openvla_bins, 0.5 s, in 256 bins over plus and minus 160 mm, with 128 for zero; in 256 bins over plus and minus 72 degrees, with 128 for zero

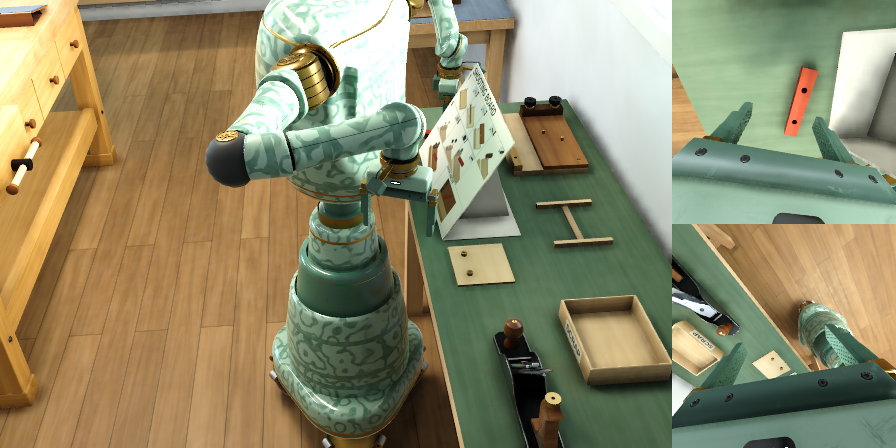R 116 -1 1439, 3 80 60, -95 -17 28, 110. L 325 -322 2240, 4 80 59, -24 59 -77, 84. Base. Camera 1157, -4 -80 -59

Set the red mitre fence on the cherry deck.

128 128 128 128 128 128 255 129 149 142 127 127 128 196 128 128 128
